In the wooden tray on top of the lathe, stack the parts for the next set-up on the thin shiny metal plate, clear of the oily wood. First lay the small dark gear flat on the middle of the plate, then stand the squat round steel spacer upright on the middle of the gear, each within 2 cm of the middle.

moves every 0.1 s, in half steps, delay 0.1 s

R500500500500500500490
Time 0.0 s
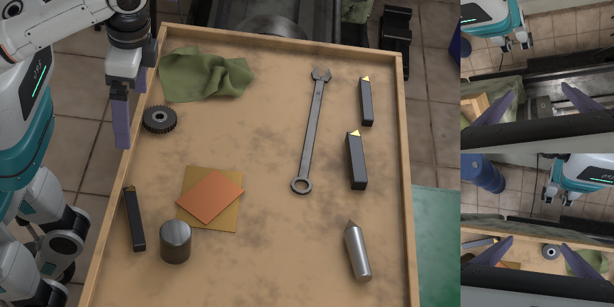C548 R472722473500600500511500599128e407691460 L486734593500600500511500599128e427695629

R504500504500500496500
R510498508499500488471
R517494515497500478500e477498485
R523492523497500472482e471500477
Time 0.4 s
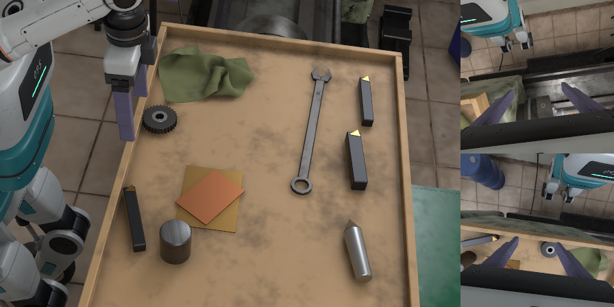C548 R474722474506600499511500599099e406690460 L486734593500600500511500599128e427695629

R527494525497500468500e469500475
R529496525495500468490e471502475
R529502529497500470500e481504477
R531512533499500476500e491508478
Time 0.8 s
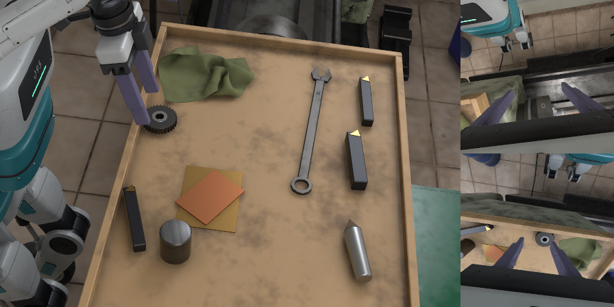C548 R480721480530595496511500599071e400691455 L486734593500600500511500599128e427695629

R527518529499500484500e505510480
R521522523498500490500e513510483
R511516515e511508486
R504506506
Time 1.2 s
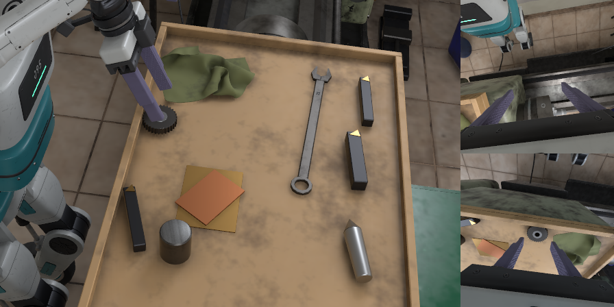C548 R485725486540591495511500599071e400692451 L486734593500600500511500599128e427695629

hold
hold
R502514494e505510484
R505526488e511520468
R502532490e514522467
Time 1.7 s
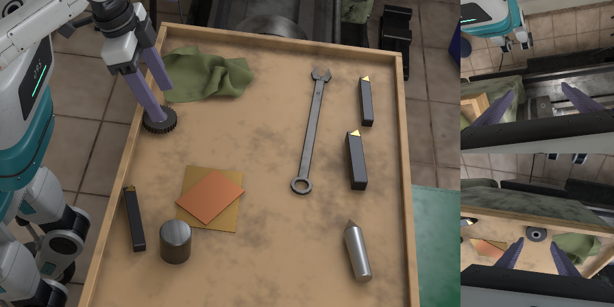C548 R485726486540591495511500599071e401694449 L486734593500600500511500599128e427695629

R500532496e513522471
R500526500e511518476
R500518502e509512484
R500510500
